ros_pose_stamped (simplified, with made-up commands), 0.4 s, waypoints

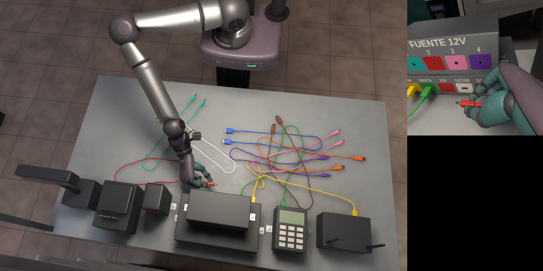R 559 -12 860, 15 70 -70, 99 -16 5, 2, tips 16 34 124, 16 56 126, 7 45 63, -10 41 57, -22 42 51. Base. Camera 834 95 1950, -38 -13 -91, -17 98 -7
pose: {position: {x: 0.5585, y: -0.0122, z: 0.8601}, orientation: {x: -0.695, y: -0.607, z: -0.310, w: 0.231}}
gripper: {position: 0.0018}
thumb: {thumb_x: 0.0163, thumb_y: 0.0336, thumb_z: 0.1245}
index: {index_x: 0.0162, index_y: 0.0556, index_z: 0.1258}
middle: {middle_x: 0.0068, middle_y: 0.0452, middle_z: 0.0629}
ring: {ring_x: -0.0103, ring_y: 0.0411, ring_z: 0.0567}
little: {little_x: -0.0217, little_y: 0.0416, little_z: 0.0513}
base: {forward: 0.0000, left: 0.0000, turn_left: 0.000}

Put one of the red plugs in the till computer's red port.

pose: {position: {x: 0.5541, y: -0.0024, z: 0.8632}, orientation: {x: -0.749, y: -0.537, z: -0.331, w: 0.202}}
gripper: {position: 0.0005}
thumb: {thumb_x: 0.0179, thumb_y: 0.0512, thumb_z: 0.1185}
index: {index_x: 0.0192, index_y: 0.0391, index_z: 0.1193}
middle: {middle_x: 0.0067, middle_y: 0.0453, middle_z: 0.0629}
ring: {ring_x: -0.0104, ring_y: 0.0422, ring_z: 0.0561}
little: {little_x: -0.0211, little_y: 0.0409, little_z: 0.0520}
base: {forward: 0.0000, left: 0.0004, turn_left: 0.000}
